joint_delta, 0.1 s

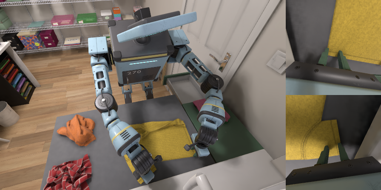R joints 104 3 -85 31 -101 80 -88, 672 -123 775, 0 1 -100, 90 43 0, 30. L joints 103 24 -86 62 78 -81 -57, 627 190 775, 0 0 -100, -99 11 0, 30. Torso joints 388. Base. Camera 836 -163 1553, -67 16 -73, 23 97 0

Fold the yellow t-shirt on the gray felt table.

R497492500483500496491500 L496497500493498504496500
